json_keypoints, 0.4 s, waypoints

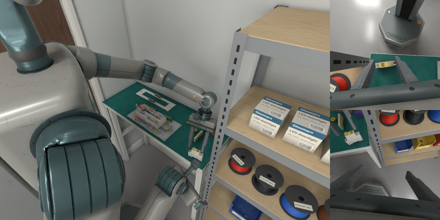R 373 -162 133, 46 12 -88, 3 -99 -12, 128. L 525 25 100, -33 -19 -93, -50 86 0, 60. Base. Camera 122 -442 883, 34 67 -66, 87 -49 -5
{"right": {"points": [317.0, -176.5, 238.1, 370.4, -88.9, 141.4, 374.7, -235.8, 124.0]}, "left": {"points": [563.9, 47.6, 210.8, 504.7, 59.9, 99.7, 545.1, -9.3, 99.4]}, "base": [0.0, 0.0, 0.000]}

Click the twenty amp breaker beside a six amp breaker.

{"right": {"points": [316.8, -176.4, 238.1, 370.3, -88.8, 141.4, 374.6, -235.7, 124.0]}, "left": {"points": [561.7, 48.7, 176.7, 502.5, 61.1, 65.6, 542.9, -8.1, 65.3]}, "base": [0.0, -0.2, 0.000]}
